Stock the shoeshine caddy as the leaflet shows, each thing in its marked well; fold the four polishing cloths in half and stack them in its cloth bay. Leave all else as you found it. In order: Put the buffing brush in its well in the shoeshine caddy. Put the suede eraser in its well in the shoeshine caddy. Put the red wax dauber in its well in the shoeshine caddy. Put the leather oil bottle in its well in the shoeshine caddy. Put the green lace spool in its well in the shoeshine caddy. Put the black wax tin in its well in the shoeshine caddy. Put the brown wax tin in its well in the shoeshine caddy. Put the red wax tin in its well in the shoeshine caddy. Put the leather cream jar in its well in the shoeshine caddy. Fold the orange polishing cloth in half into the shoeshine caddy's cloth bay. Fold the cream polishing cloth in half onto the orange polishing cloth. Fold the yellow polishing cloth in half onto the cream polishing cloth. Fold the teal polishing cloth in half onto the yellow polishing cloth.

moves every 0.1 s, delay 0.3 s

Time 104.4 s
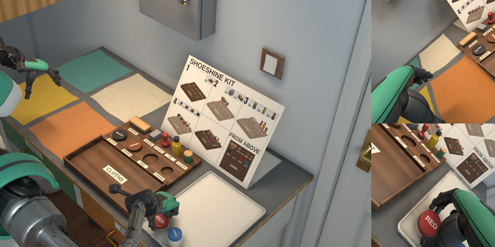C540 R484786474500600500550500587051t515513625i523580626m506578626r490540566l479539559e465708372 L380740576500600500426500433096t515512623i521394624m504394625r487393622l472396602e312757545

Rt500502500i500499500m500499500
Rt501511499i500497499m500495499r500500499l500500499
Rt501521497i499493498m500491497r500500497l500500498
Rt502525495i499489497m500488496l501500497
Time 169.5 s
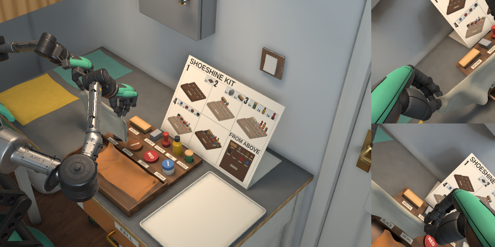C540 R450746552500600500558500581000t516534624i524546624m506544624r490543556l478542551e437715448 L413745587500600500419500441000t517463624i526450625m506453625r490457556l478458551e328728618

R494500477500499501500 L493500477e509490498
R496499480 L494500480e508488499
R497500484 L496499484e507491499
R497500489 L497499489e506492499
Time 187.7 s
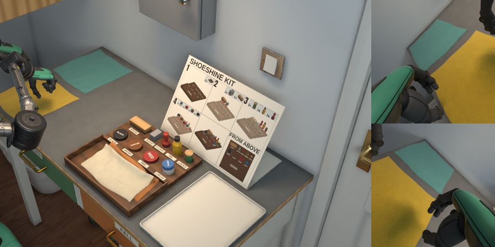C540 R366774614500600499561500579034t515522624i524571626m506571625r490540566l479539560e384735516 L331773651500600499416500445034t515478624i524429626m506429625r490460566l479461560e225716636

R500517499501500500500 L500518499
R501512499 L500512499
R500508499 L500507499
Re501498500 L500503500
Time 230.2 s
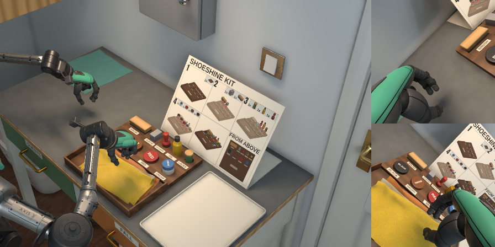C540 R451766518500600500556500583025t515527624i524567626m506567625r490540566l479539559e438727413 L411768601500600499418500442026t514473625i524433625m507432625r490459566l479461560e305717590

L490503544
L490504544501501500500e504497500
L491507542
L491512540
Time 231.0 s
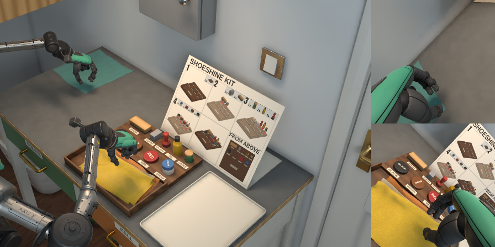C540 R451766518500600500556500583025t515527624i524567626m506567625r490540566l479539559e437727413 L402773639500600499417499445026t514473625i524433625m507432625r490459566l479461560e306717590

L497515512
L498509507
hold
hold
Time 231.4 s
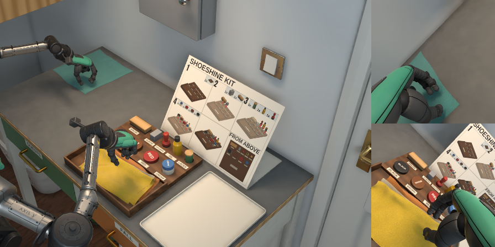C540 R451766518500600500556500583025t515527624i524567626m506567625r490540566l479539559e437727413 L400784650500600499417499445026t514473625i524433625m507432625r490459566l479461560e313722588

hold
L500500500
hold
L500502500
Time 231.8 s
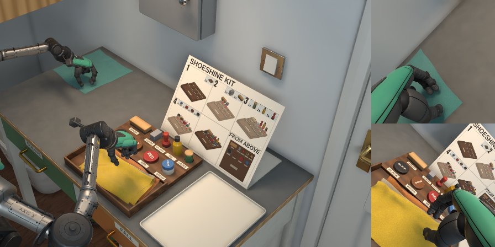C540 R451766518500600500556500583025t515527624i524567626m506567625r490540566l479539559e437727413 L399786652500600499417499445026t514473625i524433625m507432625r490459566l479461560e315723587

L500504499
L500505499
L500505500
L500505500
L500504500
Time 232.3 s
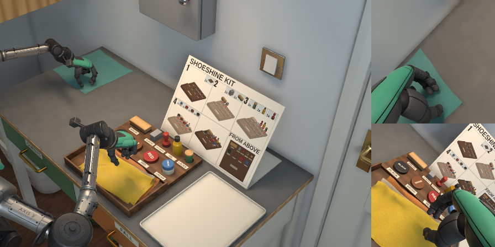C540 R451766518500600500556500583025t515527624i524567626m506567625r490540566l479539559e437727413 L399788652500600499417499444026t514473625i524433625m507432625r490459566l479461560e315724587

L499503500
L499503500500501500500
L499502500t501500499
hold
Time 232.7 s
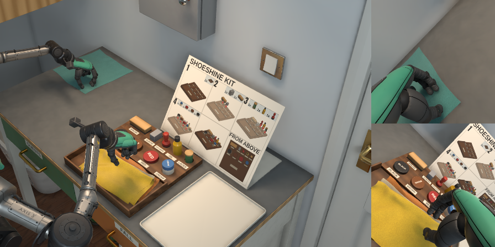C540 R451766518500600500556500583025t515527624i524567626m506567625r490540566l479539559e437726413 L399789652500600499417500444026t514474625i524433625m507432625r490459566l479461560e316724586

hold
hold
hold
L499502499t500495500i500502500m499502500r500500499l500500499
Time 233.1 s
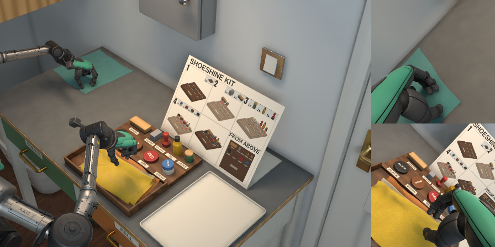C540 R451766518500600500556500583025t515527624i524567626m506567625r490540566l479539559e437727413 L399789652500600499416500445026t515473624i523433625m507432625r490459566l479461560e316724586

L499502498t501490498i500505499m499505499r500500497l501500497
L499502495t501487497i499506498m499506498
L499502491t501492498i500505499r500500497l501499497
L499501487t500499500i500502500m500501500r500500497l501499497
L499501484t500504502i500500501m500499501
L499501481t499505502r500500497l500500498
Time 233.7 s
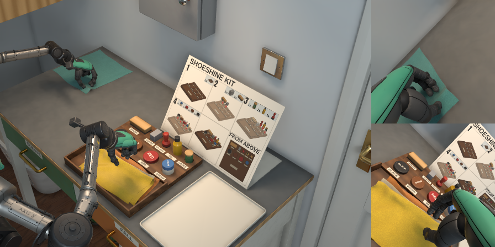C540 R451766518500600500556500583025t515527624i524567626m506567625r490540566l479539559e437727413 L399789651500600499416500445014t516465622i523436624m506437624r490459564l479461557e315724586

L498501478t499504502r499499498l499499499
L498502477r499499500l499500500
L499502477t500502500m501500501l500500502
L499502477i501501500r500500502
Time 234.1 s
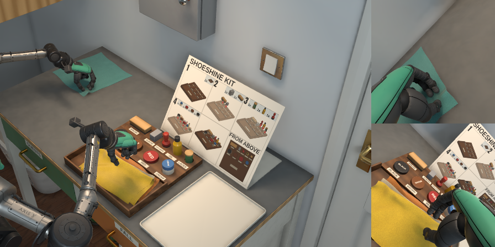C540 R451766518500600500556500583025t515527624i524567626m506567625r490540566l479539559e437727413 L399789645500600500416500445013t516465623i523437625m506437624r491460561l479460554e308724588

L499501477r500501502l501500502
L498501477r500501502l501500502
L499502477r500500502
L499502478r500500502l500500502
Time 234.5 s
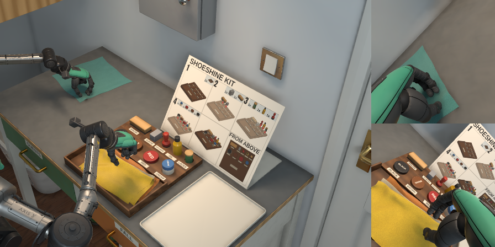C540 R451766518500600500556500583025t515527624i524567626m506567625r490540566l479539559e437727413 L399789636501600500416501445015t515468624i523437625m506437625r490459561l478460555e302724589

L499501477
L498501477
L498502477
L499502477
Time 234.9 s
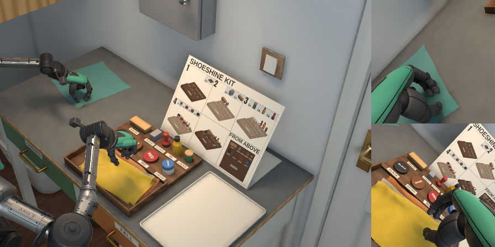C540 R451766518500600500556500583025t515527624i524567626m506567625r490540566l479539559e437727413 L398789626501600500416501445016t515468624i524438625m507437625r490459564l479460557e298724589

L499501477t500501500i500499500
L499501478r500500501
L499501478
L499501477
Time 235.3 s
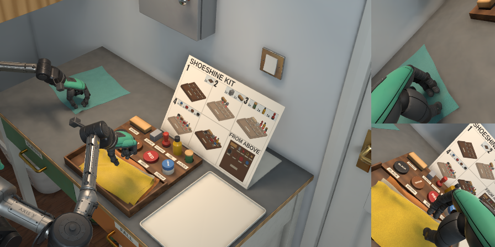C540 R451766518500600500556500583025t515527624i524567626m506567625r490540566l479539559e437727413 L398789617501600500416501445016t515468624i524438625m507437625r490460564l478460558e294725589

L499501477
L499501478
L499501478
L499501478
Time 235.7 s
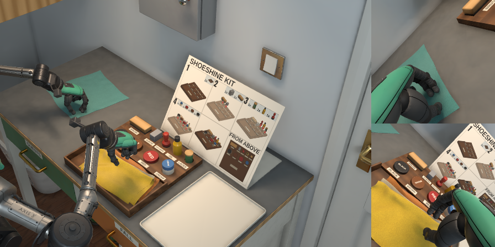C540 R451766518500600500556500583025t515527624i524567626m506567625r490540566l479539559e437727413 L398789607501600500416500445017t515469624i524437625m507437625r490460565l478460558e293726588

L499501477
L499501477
L499501477
L498501478
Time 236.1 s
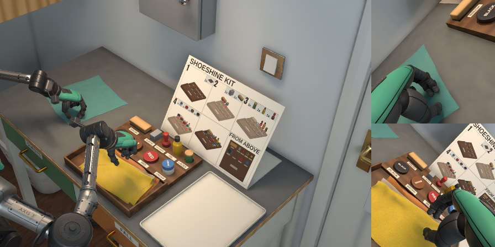C540 R451766518500600500556500583025t515527624i524567626m506567625r490540566l479539559e437727413 L397789598500600500416500445017t515469624i524437625m507437625r490460565l478460558e292727588

L499501478
L499501478
L499501477
L499501477
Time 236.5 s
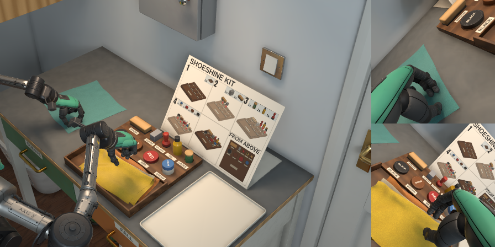C540 R451766518500600500556500583025t515527624i524567626m506567625r490540566l479539559e437727413 L397789589500600500416500445017t515469624i524437625m507437625r490460565l478460558e292728587

L499501477
L499501477
L499501477
L499501478
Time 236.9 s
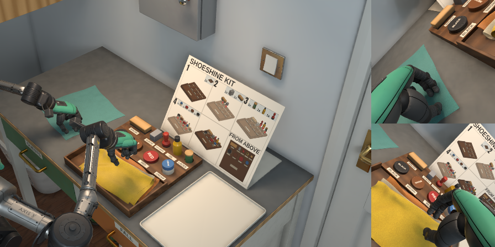C540 R451766518500600500556500583025t515527624i524567626m506567625r490540566l479539559e437727413 L396789580500600500416500445017t515469624i524437625m507437625r490460565l478460558e293730587

L499501480
L499501482
L500501486
L500501489
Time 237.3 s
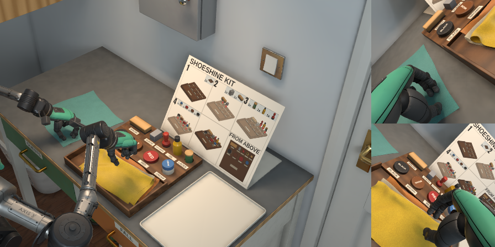C540 R451766518500600500556500583025t515527624i524567626m506567625r490540566l479539559e437727413 L396789570500600500416500445017t515469624i524437625m507437625r490460565l478460558e294732586

L500501493
L499501496
hold
hold
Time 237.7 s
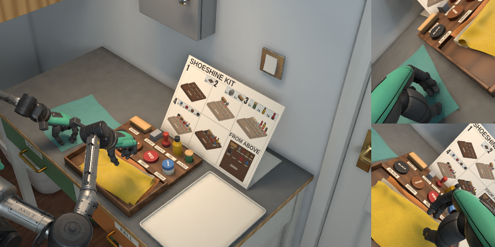C540 R451766518500600500556500583025t515527624i524567626m506567625r490540566l479539559e437727413 L396789564500600500416500445017t515469624i524437625m507437625r490460565l478460558e296734585

hold
R498500503t500496500i500504500m500504500 L500498500m500499500l500501501
R496500506 L500493500t500504501i500497501m500496500
R492499513t500496500 L500486501t500507501i500493501m500493500r500500501
R488499519 L499480503t500508500i500493500m500493500
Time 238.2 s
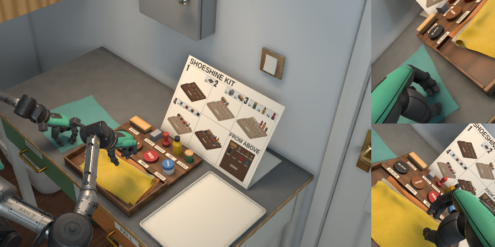C540 R451766518500600500556500583025t515527624i524567626m506567625r490540566l479539559e437727413 L396789563500600499416500445017t515469624i524437625m507437625r490460565l478460558e296734585

R482500527500501500500 L497476511500501500500t500505500i500495500
R479501532 L495474520500503500500
R477502534500502499500e502512538 L493478528500504500500l501500500
R477504534501503499500 L491484533500504500500
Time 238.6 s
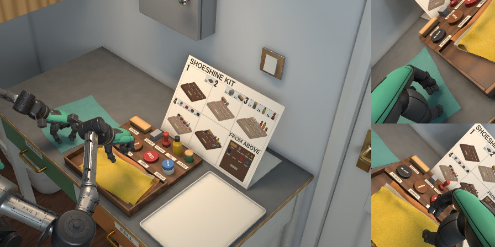C540 R448766523499600500556501583033t515523624i524571626m506571625r490540566l479539559e438730418 L396784563500600499416500445029t515475624i524431626m507431625r490460566l478461559e296732586

R478505534501503500500 L490488535500504500500
R477504534500503500500 L490492535500503500500
R477505534500504500500 L491496536
R477505535501504500500 L492498537
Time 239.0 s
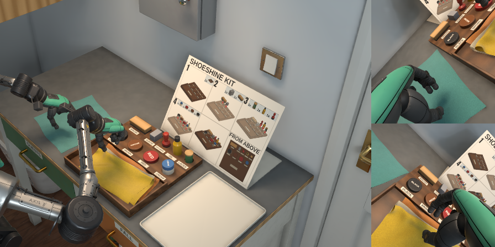C540 R439767537500600500559500581034t515522624i524571626m506571625r490540566l479539559e439735434 L393775575500600500414500449033t515478624i524429625m507429625r490460566l479461559e289726588

R477505534501503500500 L492499537e489490500
R477505534500503500500 L491500537
R477505534500504499500e486500538 L491500537
R478504533501504499500e485498536 L491500535
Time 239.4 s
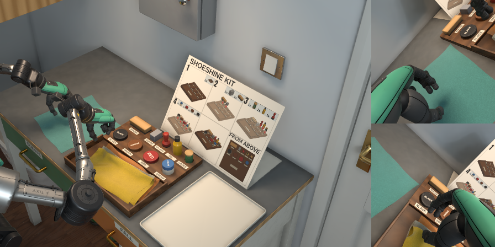C540 R429770553499600500563500577034t515522624i524571626m506571625r490540566l479539559e435740452 L389772590500600500412500452033t515478624i524429626m507429625r490460566l479461559e282722588

R481504528501503500500 L493499531
R485503522501502500500 L495499524
R490502514 L496500515
R494501508500501500500 L498500509
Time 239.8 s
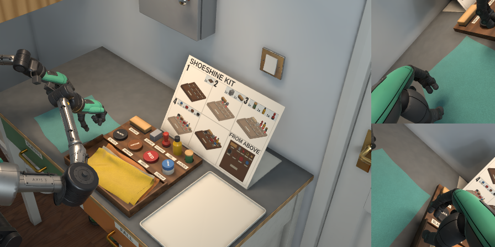C540 R419772567500600500567500574034t515522624i524571626m506571625r490540566l479539559e429740468 L385773606500600500412500452033t515478624i524429626m507429625r490460566l479461559e278719588

L499500504
R500500501
R500499500
hold
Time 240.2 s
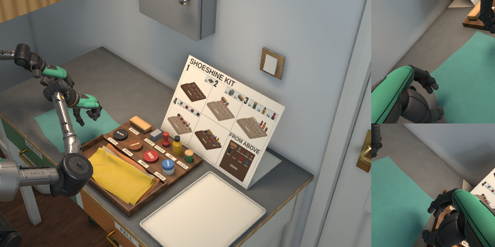C540 R414773574500600500569500572034t515522624i524571626m506571625r490540566l479539559e424740476 L383772614500600500412500452033t515478624i524429626m507429625r490460566l479461559e278718588

hold
R500502500 L500501500
R500505500 L500504500500501501500
R499510500 L500509500
R499514500 L500513500
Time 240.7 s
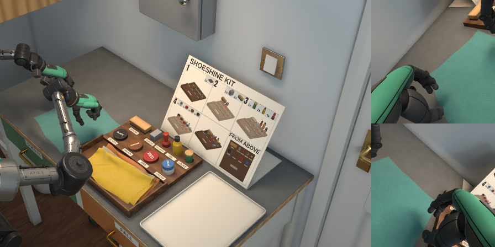C540 R414773575500600500569500572034t515522624i524571626m506571625r490540566l479539559e424740476 L383772614500600500412500452033t515478624i524429626m507429625r490460566l479461559e278718588

R498517499 L500517500
R498518499 L500519500
R499518500 L500518501
R499516500 L500515501
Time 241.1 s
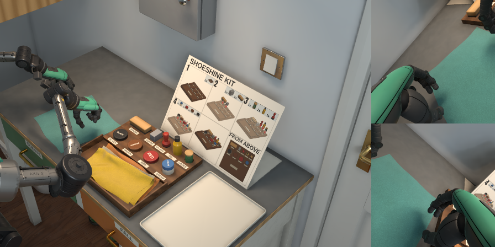C540 R414777575500600500569500572034t515522624i524571626m506571625r490540566l479539559e423741476 L383776614499600500412499453033t515478624i524429626m507429625r490460566l479461559e279720588

R499511500 L500510500
R499506500 L500506500
R499503500
hold
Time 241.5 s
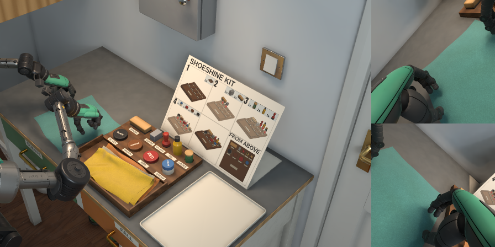C540 R413785575500600500569500572034t515522624i524571626m506571625r490540566l479539559e422744475 L383784615499600500412499453033t515478624i524429626m507429625r490460566l479461559e279722587

hold
hold
R500501499 L500501499
R500504499 L500505499
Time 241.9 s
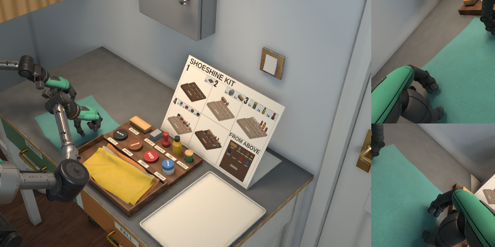C540 R413787575500600500569500572034t515522624i524571626m506571625r490540566l479539559e421745474 L383785615499600500412499453033t515478624i524429626m507429625r490460566l479461559e280723587

R500507500 L500507500
R500507500 L500507500
R500506500 L500505500
R501505500 L500504500
R500504500 L500504500
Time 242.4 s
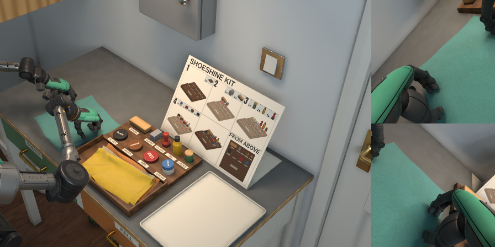C540 R413789575500600500569500572034t515522624i524571626m506571625r490540566l479539559e421746474 L383788615499600500412499453033t515478624i524429626m507429625r490460566l479461559e280723587

R500504500
R500504500500499500500
hold
L499504500i500499500m499499500
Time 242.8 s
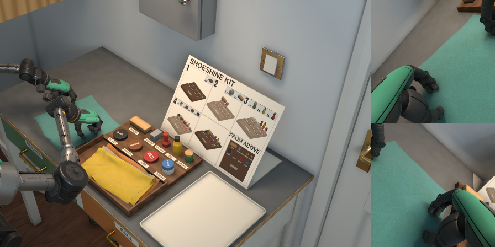C540 R413790575500600500569500572034t515522624i524571626m506571625r490540566l479539559e420746474 L384789615500600500412500452033t515478624i523430625m507429625r490460566l479461559e280724587

Lm499499501
Li500498500
Lt501500500m500499501
Li501498501m500498501
Rm501501501
hold
Rt500505500i500494500m500495500 Lt500495500i500504500m500504500
Li500505500m500505500
Ri500494500m500494500 Li500506500m500505500
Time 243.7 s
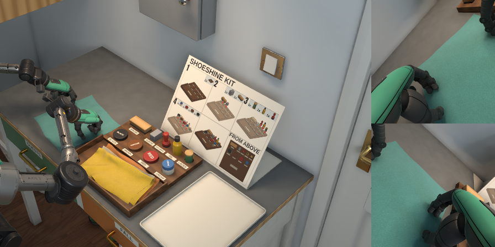C540 R413790575500600501569500573034t515522624i524571626m506571625r490540566l479539559e420746474 L384789614500600500412500453033t515478624i524429625m506429625r490460566l479461559e280724587

Rt501500500i500494500m500495500 Lt500496500i500506500m500505500
Ri500494500m500495500 Lt500496500i500502500m500505500
Ri500494500m500494500 Lt500496500m500506500
Rt500501500i500493500m500494500 Lt500496500m500506500
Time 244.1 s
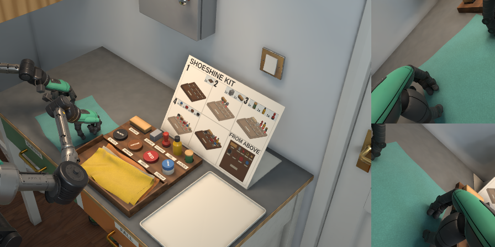C540 R413790575500600500568500573027t514523625i524565626m506566626r490540566l479539559e420746474 L384789615500600500412501452026t515473624i524432626m506433625r490460566l479461559e280724587

Ri500493500m500494500 Lt500496500m500506499
R500504499i500492499m500494500 Lt500496500m500501499
R500504499i499492499m500494500 Lt500496500
Ri499492499m500494500 Lt500495500
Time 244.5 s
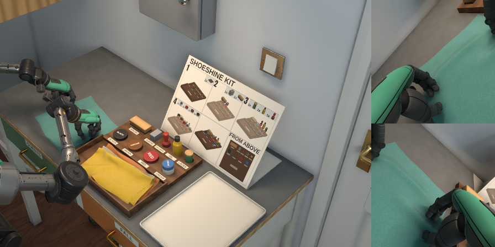C540 R413790575500600501568500573023t515522625i524559626m506560626r490540566l479539559e420746474 L384789615500600500412501452018t515469624i524433626m506438626r490460566l479461559e280724587

Ri500494499m500494500 Lt500495500
Rm500494500 Lt500495500
Rt501509499i499497499m500497498 Lt500495500
Rt502520496i497494498m499493496r500500497l500500498 Lt500495500
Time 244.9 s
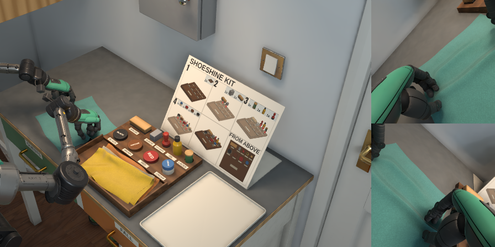C540 R413790575500600501568499573015t515522625i524550626m507554626r490540566l479539559e421746474 L384789615500600500412501452013t515464625i524432626m506439625r490460566l479461559e280724587

Rt502528492i496490495m498489493 Lt500494500
Rt503527491i496490495m499489494r500500497l500500497 Lt500494499
Rr500500497
Rm502492496r500500497l501500498 Lt500496498i500504499m500502500
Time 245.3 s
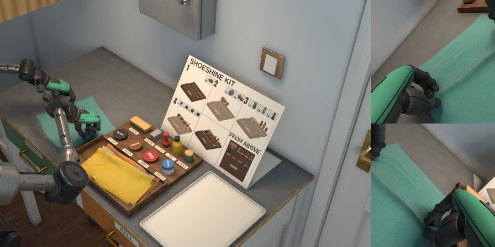C540 R413790574500600500568500573001t515531624i522545624m506548623r490540565l479539559e420746474 L384789615500600500412501452008t515459625i524432626m506439625r490460566l479461559e280724587

R501504500t502522492i495492496r500500497l501501498 Lt501487495i499509498m500506498r500500498l500499498
Rm501495498r500500497l501501498 Lt502479489i499514496m499511495r500500497l500500497
Rt502523492m501494498l500500498 Lt502478489i498512496m499512495l501500497
Ri496490495r500501497l500500498 Lr500500497l501499498
